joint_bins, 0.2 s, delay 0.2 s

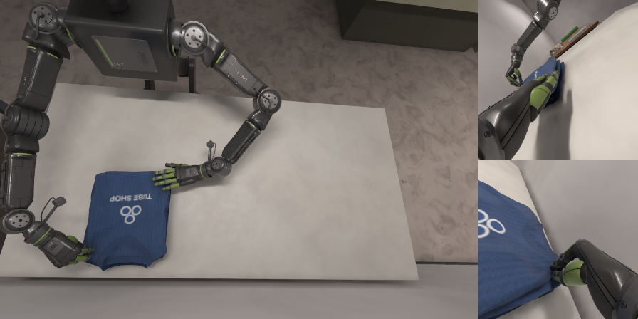R joints 72 13 -61 27 104 -49 -59, 719 -109 870, 18 21 -96, 60 75 28, 0, tips 14 38 126, 24 49 125, 7 51 126, -10 43 56, -22 42 51. L joints 51 59 -78 95 135 -38 -85, 431 153 797, 8 -40 -91, -17 90 -41, 30, tips 55 -103 75, 27 -144 97, 4 -154 101, -18 -148 94, -40 -123 85. Torso joints 390. Base. Camera 644 323 1740, -31 9 -95, -3 99 10

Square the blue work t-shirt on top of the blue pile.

128 129 129 128 129 127 127 0 128 128 128 128 128 128 128 128 128 128 128 128 128 128 128 128 128 128 128 128 128 128 77 128 128 128 128 128 128 128 128 128 128 128 128 128 128 128 128 128 128 128
